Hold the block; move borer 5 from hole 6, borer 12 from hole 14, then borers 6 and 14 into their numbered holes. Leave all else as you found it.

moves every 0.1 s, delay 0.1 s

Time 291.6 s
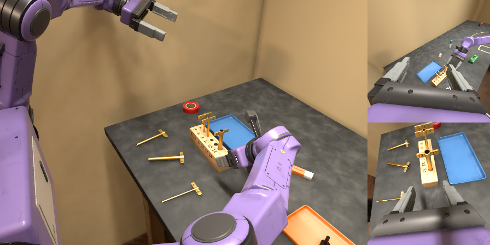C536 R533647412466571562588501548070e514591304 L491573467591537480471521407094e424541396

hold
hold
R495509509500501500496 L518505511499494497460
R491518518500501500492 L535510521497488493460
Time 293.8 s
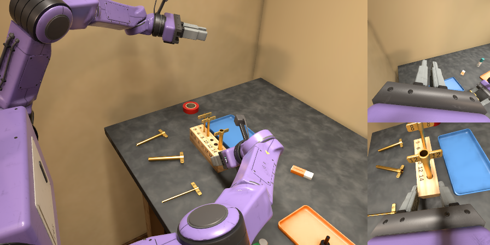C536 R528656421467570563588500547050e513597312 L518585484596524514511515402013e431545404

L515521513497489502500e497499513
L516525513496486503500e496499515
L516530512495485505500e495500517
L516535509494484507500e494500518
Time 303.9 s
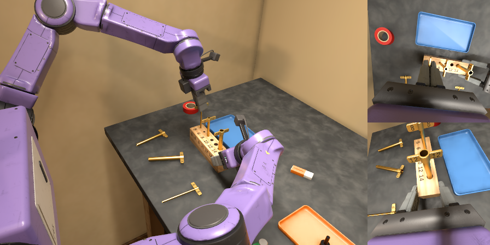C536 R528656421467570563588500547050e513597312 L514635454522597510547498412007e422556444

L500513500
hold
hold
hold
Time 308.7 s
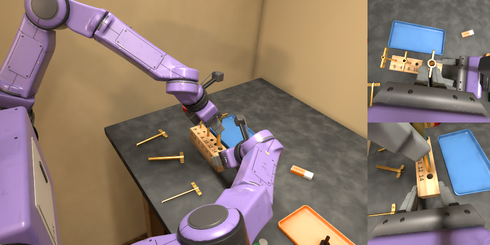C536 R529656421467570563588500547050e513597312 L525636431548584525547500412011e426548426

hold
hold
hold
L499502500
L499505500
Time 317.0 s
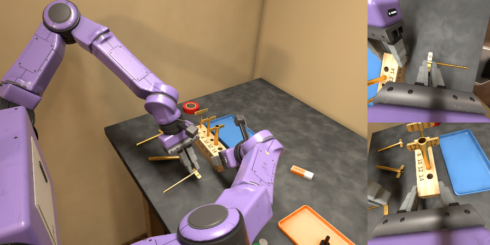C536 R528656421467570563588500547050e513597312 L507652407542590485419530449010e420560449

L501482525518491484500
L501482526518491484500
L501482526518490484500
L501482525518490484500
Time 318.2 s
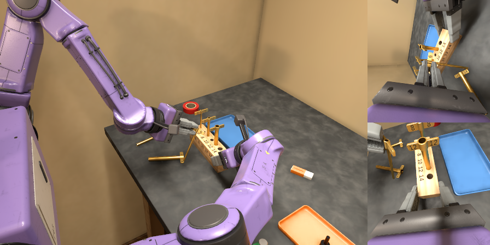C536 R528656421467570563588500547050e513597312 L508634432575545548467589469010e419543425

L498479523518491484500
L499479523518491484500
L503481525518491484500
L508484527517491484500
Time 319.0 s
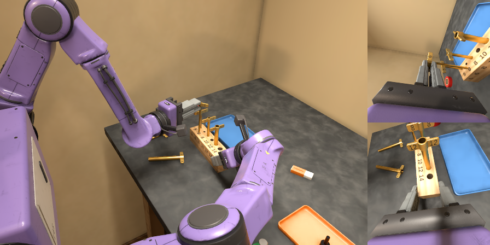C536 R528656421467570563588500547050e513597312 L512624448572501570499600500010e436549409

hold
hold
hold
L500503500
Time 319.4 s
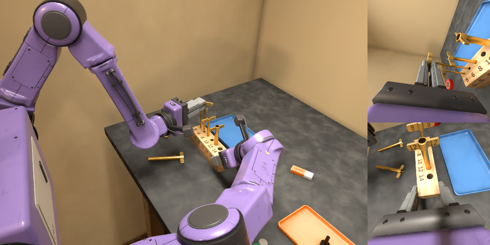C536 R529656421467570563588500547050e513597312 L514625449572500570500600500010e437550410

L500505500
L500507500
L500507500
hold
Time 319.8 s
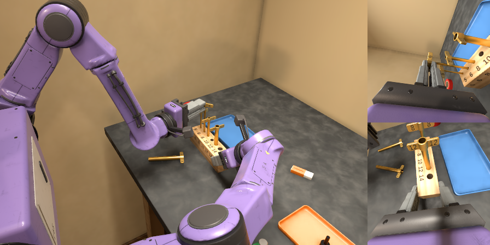C536 R528656421467570563588500547050e513597312 L514627449572500570500600500010e439551410

hold
hold
L500500500
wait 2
L500507500
L500514500e512509494
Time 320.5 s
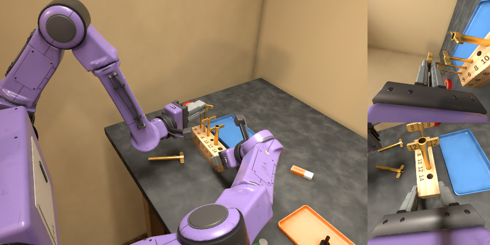C536 R528656421467570563588500547050e513597312 L514627449572500570500600500010e439551410

L500520500e516513494
L500521500
L500519499
L500514500
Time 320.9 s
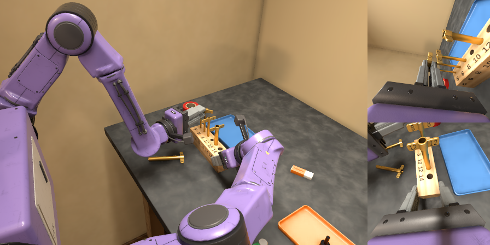C536 R528656421467570563588500547050e513597312 L514633449572500570500600500010e445556408

L500509500
hold
hold
hold
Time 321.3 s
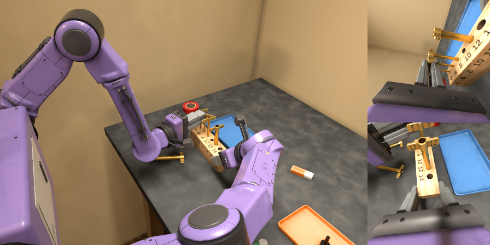C536 R528656421467570563588500547050e513597312 L514636449572500570500600500010e446557408

L500500500500500500512
hold
hold
hold
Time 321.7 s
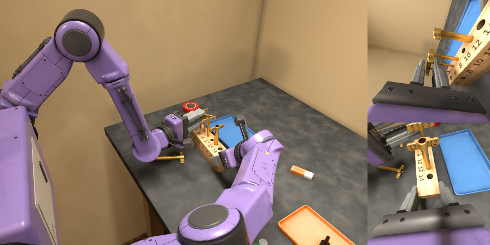C536 R528656421467570563588500547050e513597312 L514636449572500570500600500022e446557408

hold
hold
L490501490500500501500e496497505
L481502480500500504500e492493505
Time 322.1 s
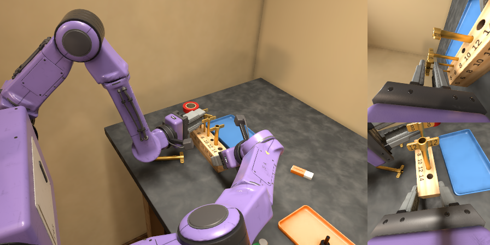C536 R528656421467570563588500547050e513597312 L514636449572500570500600500022e446557408

L479505477498501510500
L484508480497502516500
L491510484496503521500
L494512486496503523503
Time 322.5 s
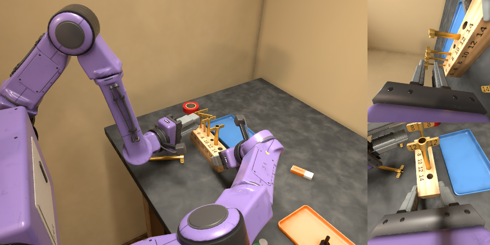C536 R528656421467570563588500547050e513597312 L508638442572510569488599498022e441553412

L495512487495503524500
L495512488495503524500
L495512488495504525500
L495511488495504524500
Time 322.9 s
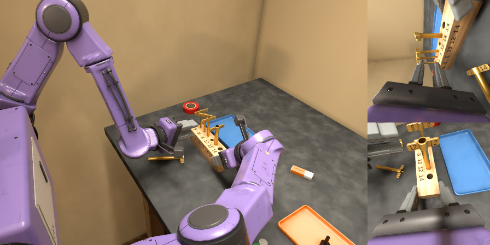C536 R528656421467570563588500547050e513597312 L507642438568532566462592494025e434549418

L495511488495504524500
L494511488495503524503
L494511488495503524500
L494511488494503524500
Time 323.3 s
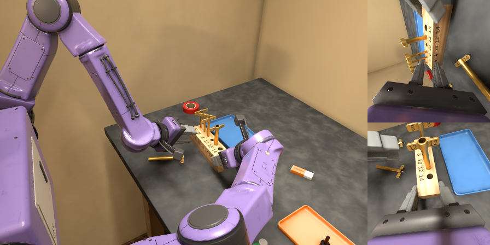C536 R528656421467570563588500547050e513597312 L505645435561551561441580492025e430548421

L493510488494503524500
L493510488495503525500
L493510487495503525500
L493510487495503525500
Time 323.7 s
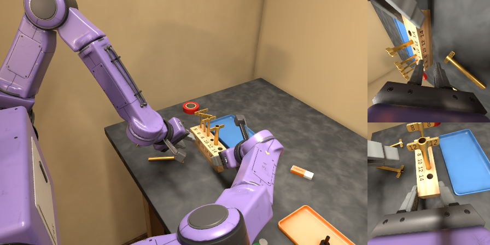C536 R528656421467570563588500547050e513597312 L503649430544571556419558490028e429548423

L492510488495503524500
L492510488495504524500
L491509488495504524500
L491509488495503525500
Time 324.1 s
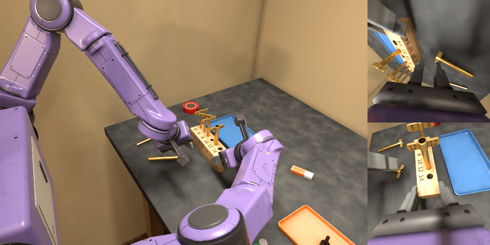C536 R528656421467570563588500547050e513597312 L500653426525583550406534490028e432550426

L491508488495503525500
L492507489495503523500
L494505491496502517500
hold
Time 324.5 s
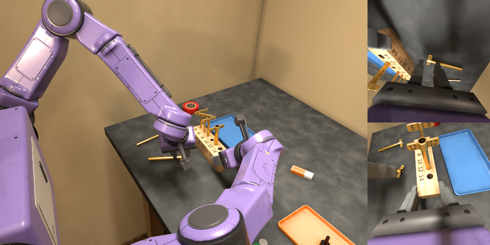C536 R528656421467570563588500547050e513597312 L498655423503589545401507492028e437554426

hold
hold
hold
hold
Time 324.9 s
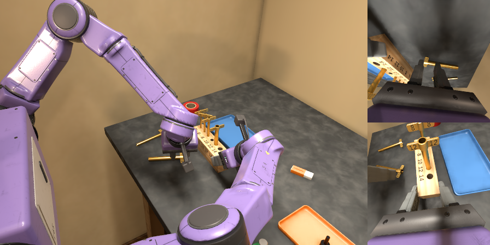C536 R528656421467570563588500547050e513597312 L497655422498590543400501493028e438555426

L503509503
L505517506
L506522507
L504521505
L502514503
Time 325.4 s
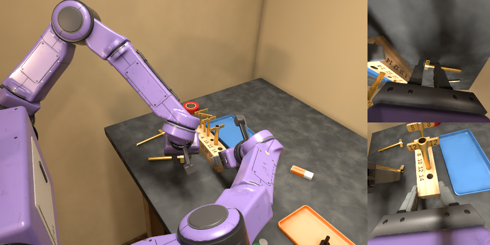C536 R528656421467570563588500547050e513597312 L499661423498590544400501493028e441558426

hold
hold
L500500500500500500472
hold
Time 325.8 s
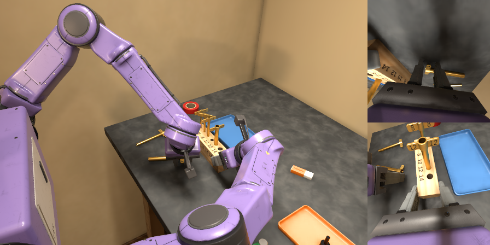C536 R528656421467570563588500547050e513597312 L499663424498590544400501493028e442559427

hold
hold
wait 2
L499486499500500495500e489488498
L498472499500499490500
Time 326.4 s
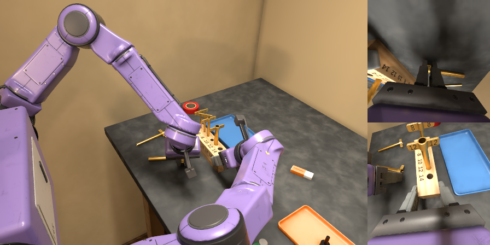C536 R529656421467570563588500547050e513597312 L499662424499590544400502493011e441559427

L502466499500498484500
L506470499500496480500
L510475499500496477500
L512478499499496475500
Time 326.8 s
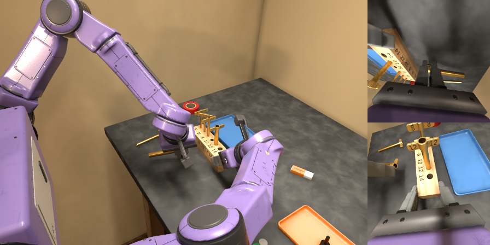C536 R528656421467570563588500547050e513597312 L500652424516588544403523489011e432551427

L513479499499496475500
L513479499499497474500
L513479498499498474500
L513479498498500474500
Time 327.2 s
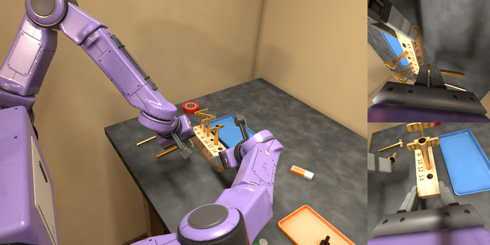C536 R528656421467570563588500547050e513597312 L505646423539581545414549486011e425547427

L513479498498501475500
L512480498498503475500
L512480498498505475500
L512480498498507475500
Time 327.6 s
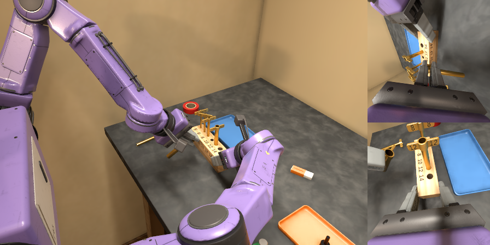C536 R528656421467570563588500547050e513597312 L509639423561567542431571487011e420545428

L512481497498509476500
L511482496498511476500
L511483495499513477500
L510483495499514477500
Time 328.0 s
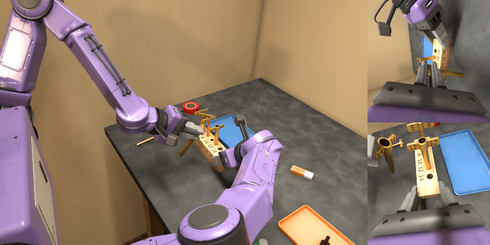C536 R528656421467570563588500547050e513597312 L513633422581549533451587492011e417547434

L510483495499514478500
L509483495499515478500
L509483495499515478500
L509484495500515478500
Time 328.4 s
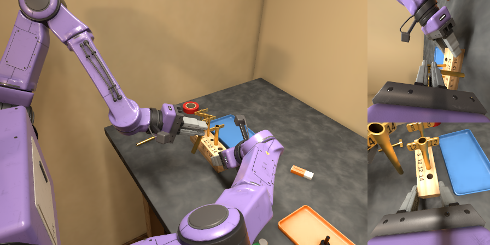C536 R528656421467570563588500547050e513597312 L516628421594528518473596497011e415553444

L513485498500515478500
L518488501500514479500
L524495506500511484500
L526502510500507490500
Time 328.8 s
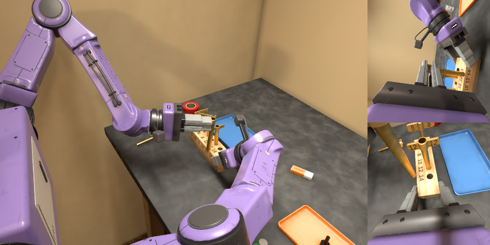C536 R528656421467570563588500547050e513597312 L521624421600505503495600499010e417562453

L520504509
hold
L504501502
hold
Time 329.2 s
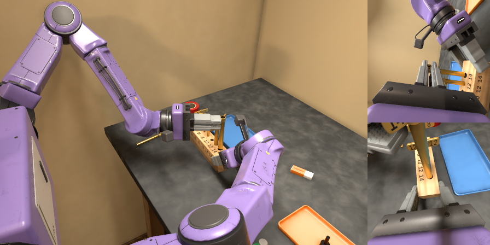C536 R529656421467570563588500547050e513597312 L526625423600501500499600499010e419566455

hold
L500502501
L500504501
L499505501
L499505501
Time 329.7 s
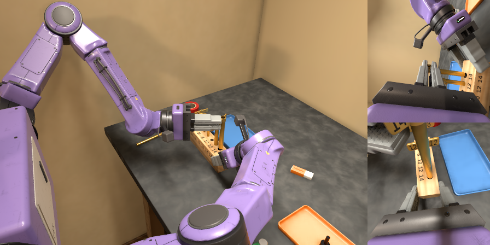C536 R528656421467570563588500547050e513597312 L526625423600501500499600499010e420567455

L500505501
L500504501
L500503500500500499500
hold
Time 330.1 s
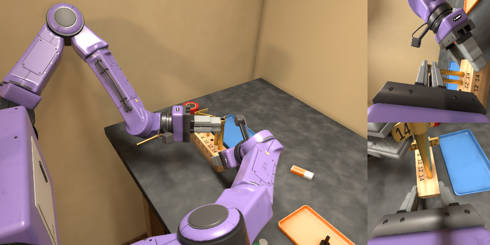C536 R528656421467570563588500547050e513597312 L526627423600501500499600499010e420567455

hold
hold
hold
L500503499501500500500
L500506497503500500500
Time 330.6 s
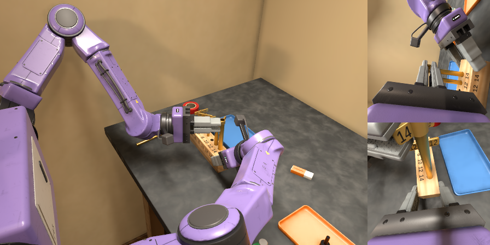C536 R528656421467570563588500547050e513597312 L526628423600501500499600499010e421568456

L500511497
L500515498
L500518499
L500519500
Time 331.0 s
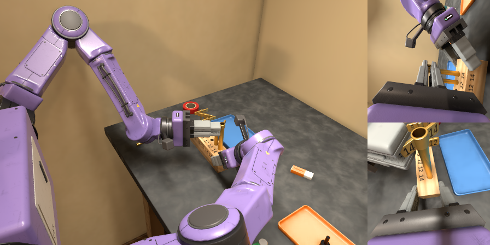C536 R528656421467570563588500547050e513597312 L526632423600501501499600502010e424570455

L500516500
L500513500
hold
hold
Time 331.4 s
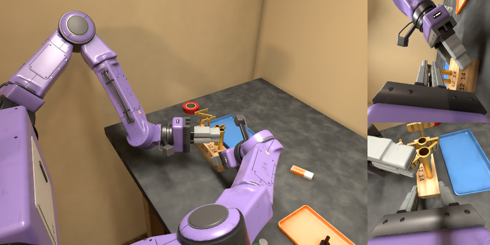C536 R528656421467570563588500547050e513597312 L526636423600501500499600502010e427573456

hold
hold
L500501500500500501512
hold
hold
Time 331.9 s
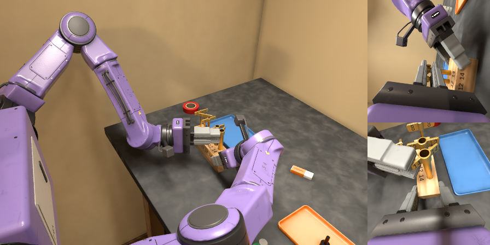C536 R528656421467570563588500547050e513597312 L526637423600501500499600502022e427573456

hold
R500500500500500500522 L493499500
L479498500500499500500
R502495495 L471491501500495500500
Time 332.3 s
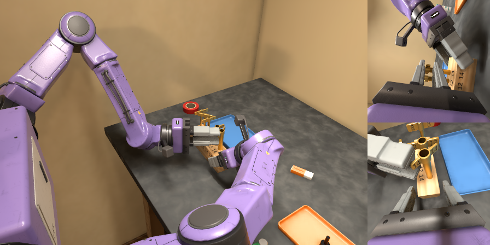C536 R529656421467570563588500547072e513597312 L524637423600501501499600502022e426572456

R506485487 L470480502500488499500
R508473478 L475470503500481499500
R509463471 L480465502500477500500e496472481
R506455467 L482463503500476500500
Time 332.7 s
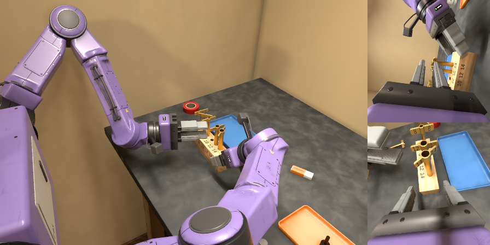C536 R531650415467570563589500547072e514593306 L515629424599501517499600501022e421566454

R501448466 L483463504500475500500
R497453472 L485469504500479500500
R497469482 L490480502
R498485492499500500500
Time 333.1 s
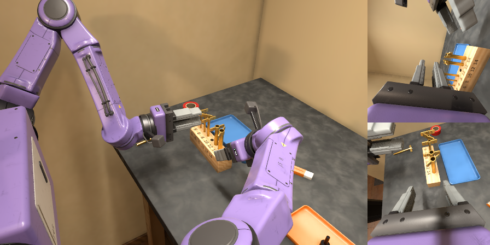C536 R531635406467570563589499546072e513584296 L510618424592501539499600501022e421559448

hold
L500499501500499500500
hold
hold
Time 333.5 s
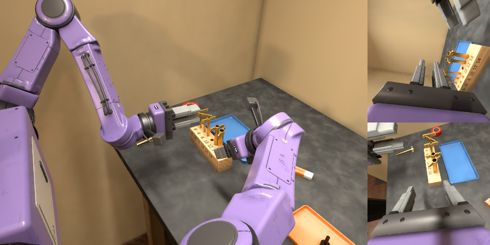C536 R531634405467571563589500546072e513584295 L510618425591501541498600501022e421558447

hold
hold
hold
hold
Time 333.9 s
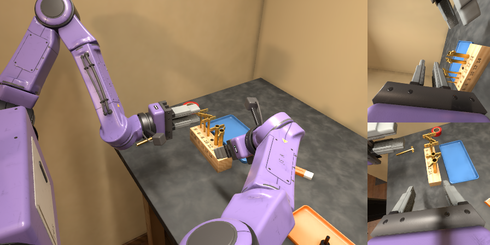C536 R531634405467571563589500546072e513584295 L510618425591501541498600501022e421558447

hold
hold
hold
hold
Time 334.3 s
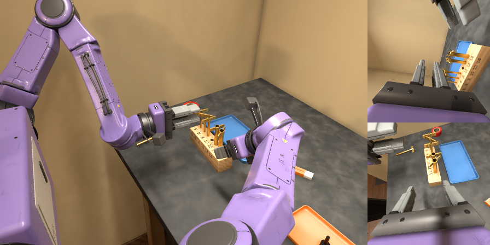C536 R531634405467571563589500546072e513584295 L510618425591501541498600501022e421558447

hold
hold
hold
hold
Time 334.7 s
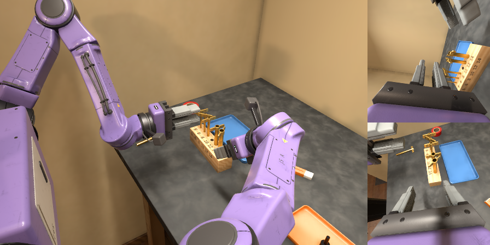C536 R531634405467571563589500546072e513584295 L510618425591501541498600501022e421558447

done
